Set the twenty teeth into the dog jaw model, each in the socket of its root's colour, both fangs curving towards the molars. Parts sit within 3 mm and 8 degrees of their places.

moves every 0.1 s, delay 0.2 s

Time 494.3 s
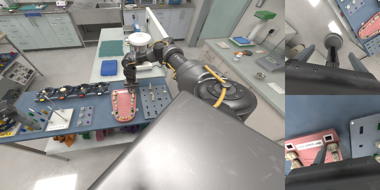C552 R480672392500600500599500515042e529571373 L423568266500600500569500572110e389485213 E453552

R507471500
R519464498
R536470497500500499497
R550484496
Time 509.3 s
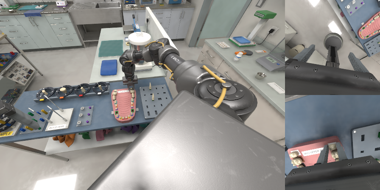C552 R477671399500600500599500515033e523572372 L423567266500600500569500572110e389485212 E453552

hold
R500493499
R500483499
R504470498
R510458494e524472507
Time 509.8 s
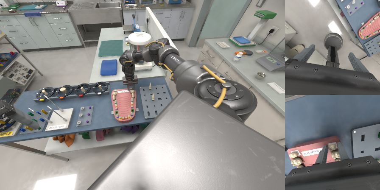C552 R478670399500600500599500515033e524570373 L423567266500600500569500572110e389485212 E453552

R522456489e536471508
R534464482e546477506
R545478476e555486502
R550489474e555492499
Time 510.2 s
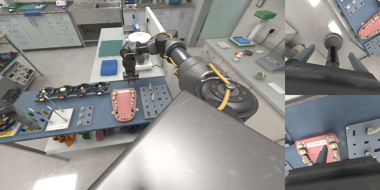C552 R483654396500600501599500515033e538560376 L423567266500600500569500572110e389485212 E453552

R553498472499501500497
R552500472499501500497
R550505473
R548513474
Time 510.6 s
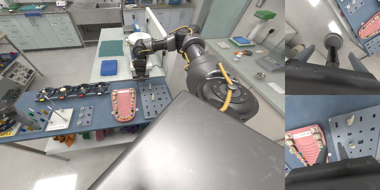C552 R503651385500600501599500514030e560559374 L423568266500600500569500572110e389485213 E453552

R538526479
R523539487
R510544495
R503540499
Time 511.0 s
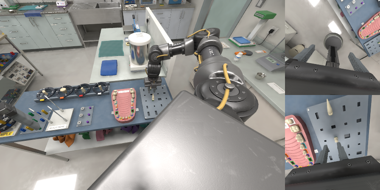C552 R520658376500600500599500514030e573562370 L422568266500600500569500572110e389485213 E453552

R500529500
R500519499e492505502
R500510499e494501502
Re497500501
